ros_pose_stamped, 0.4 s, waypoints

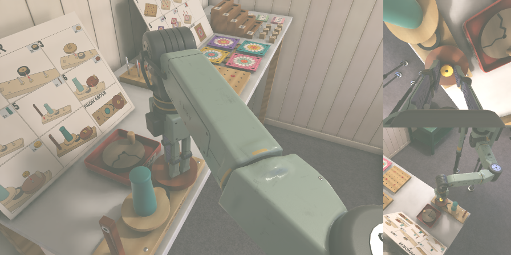R 751 -163 62, 0 0 -100, 62 -79 0, 30. Camera 693 228 485, 4 -76 -64, -100 -6 1
pose: {position: {x: 0.7511, y: -0.1631, z: 0.0621}, orientation: {x: 0.945, y: 0.326, z: 0.001, w: 0.000}}
gripper: {position: 0.0303}

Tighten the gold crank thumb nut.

pose: {position: {x: 0.7506, y: -0.1630, z: 0.0609}, orientation: {x: 0.696, y: 0.718, z: 0.001, w: 0.000}}
gripper: {position: 0.0325}
